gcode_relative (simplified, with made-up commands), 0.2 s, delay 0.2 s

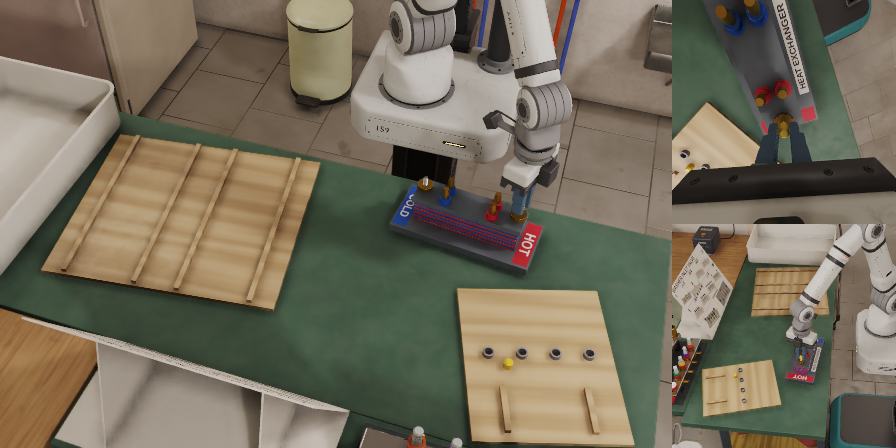R 397 277 118, 0 1 -100, -94 35 0, 14. Base. Camera 1456 284 1156, -64 -22 -74, -32 95 0

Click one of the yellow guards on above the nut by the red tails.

G91 G1 X0.2 Y0.2 Z-3.8 A0.0 B0.0 C0.0 S0.2
